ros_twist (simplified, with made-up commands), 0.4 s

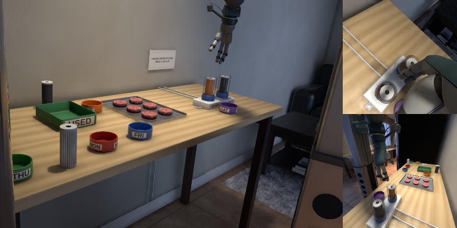R 406 -432 233, 21 45 -87, -8 -88 -48, 94, tips 15 -7 125, 21 101 125, 4 102 126. Camera -28 836 361, 41 -86 -30, -88 -46 11

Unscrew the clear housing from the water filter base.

twist: {linear: {x: 0.003, y: -0.004, z: -0.027}, angular: {x: 0.24, y: -0.07, z: -1.08}}
gripper: {position: 0.093}
thumb: {thumb_x: 0.000, thumb_y: 0.000, thumb_z: 0.000}
index: {index_x: 0.000, index_y: 0.000, index_z: 0.000}
middle: {middle_x: 0.000, middle_y: 0.000, middle_z: 0.000}
